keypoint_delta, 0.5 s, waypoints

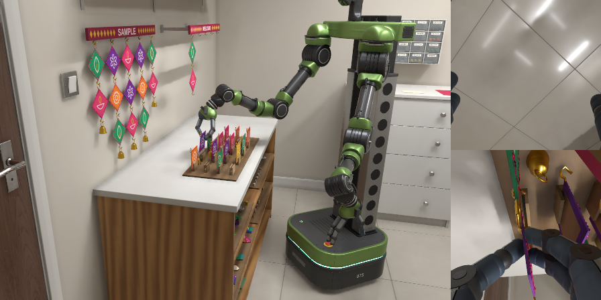R -95 545 1795, -12 87 -48, 97 0 -24, 0, tips 0 -8 145, 12 6 147, -12 7 146. L 472 789 1307, 0 100 0, 93 0 38, 126, tips 0 75 145, 12 -74 147, -12 -74 147. Base. Camera 1423, 0 32 95, 100 -1 0

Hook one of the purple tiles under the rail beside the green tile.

R503375524495496496503496494t500512495i500489495m500492497 L500500500500500500500500500 B500500500
